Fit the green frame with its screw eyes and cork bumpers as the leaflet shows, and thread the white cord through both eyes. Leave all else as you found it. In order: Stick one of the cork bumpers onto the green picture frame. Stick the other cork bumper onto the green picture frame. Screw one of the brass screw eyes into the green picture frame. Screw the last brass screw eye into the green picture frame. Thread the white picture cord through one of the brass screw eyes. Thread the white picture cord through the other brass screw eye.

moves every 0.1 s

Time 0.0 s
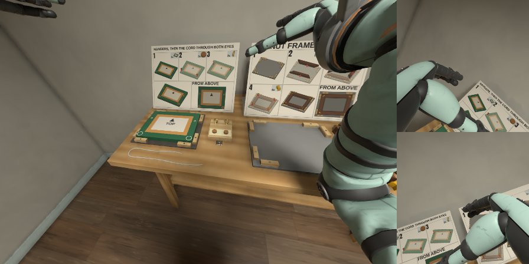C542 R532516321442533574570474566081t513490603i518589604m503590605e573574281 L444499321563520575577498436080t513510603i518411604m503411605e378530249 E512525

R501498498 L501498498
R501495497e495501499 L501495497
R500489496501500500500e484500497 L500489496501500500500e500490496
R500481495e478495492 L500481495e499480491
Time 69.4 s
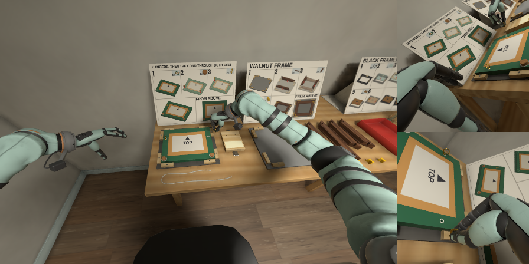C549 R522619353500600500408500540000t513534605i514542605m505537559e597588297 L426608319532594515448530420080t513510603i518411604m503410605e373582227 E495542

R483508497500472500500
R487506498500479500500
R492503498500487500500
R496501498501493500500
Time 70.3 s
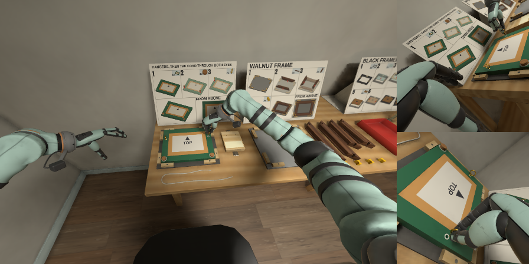C549 R515623352500600500400500506000t513534605i514542605m505537559e588589301 L426608319532594515448530420080t513510603i518411604m503410605e373582227 E495542

R500501499499494500500
R500501499499494500500
R501501499500496499500
R501501499
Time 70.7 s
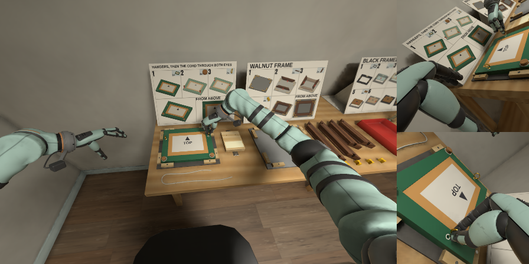C549 R515624352501600499400501498000t513534605i514542605m505537559e586589301 L426608319532594515448530420080t513510603i518411604m503410605e374582227 E495542

R501501499
R501501499
hold
R501500499
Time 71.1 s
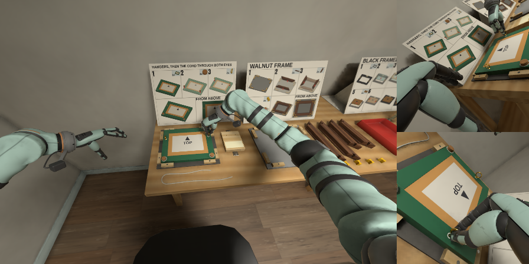C549 R515625352501600499400501498000t513533605i514542605m505537559e586589301 L426608319532594515448530420080t513510603i518411604m503410605e373582227 E495542

R501500499500502500500
R501499499500511501500
R501499499500523500500
R502499499500534500500
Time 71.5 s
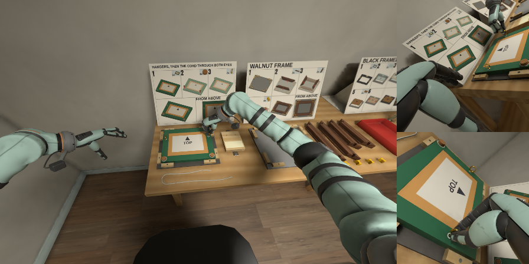C549 R515625352501600498401501516000t512534605i514541605m505537559e589590300 L426608319532594515448530420080t513510603i518411604m503410605e374582227 E495542

R502499499500542500500e514506490
R501499499500545500500
R501499499501544501500
R501499499501535501500
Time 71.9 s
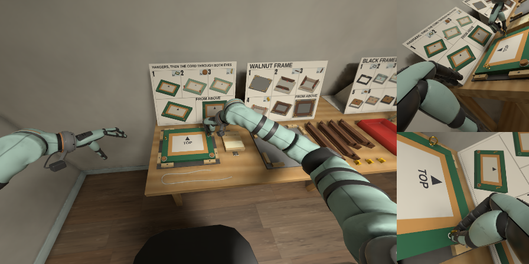C549 R515625352500600498431501572000t511533605i514542605m505537559e593592297 L426608319532594515448530420080t513510603i518411604m503410605e373582227 E495542

R501498499500523500500
R501498499500511500500
hold
hold
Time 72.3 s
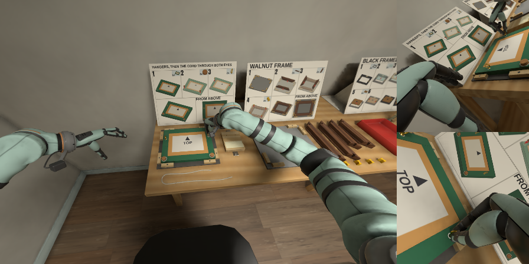C549 R515625352499600498448501585000t511533605i514542605m505537559e592593297 L426608319532594515448530420080t513510603i518411604m503410605e374582227 E495542

Ri500498499
Rt501502500i500501500m500500502
Rt501498500i500504500
Rt501493500i499509500m500500502
R501498500500501500500t501490499i499512500m500500502
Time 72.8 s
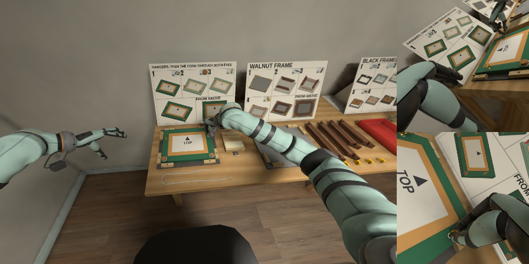C549 R515625352499600498447501585000t512533605i514544605m505537561e592593297 L426608319532594515448530420080t513510603i518411604m503410605e374582227 E495542

hold
R500499499
hold
R501499499500499500500
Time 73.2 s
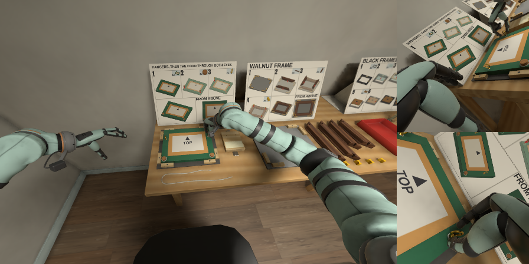C549 R515625352499600498448501586010t512524604i513555605m505537563e592593297 L426608319532594515448530420080t513510603i518411604m503410605e374582227 E495542

R501498499500497500500
R501498499501494500500
R501499499501487500500
R501499499500482500500
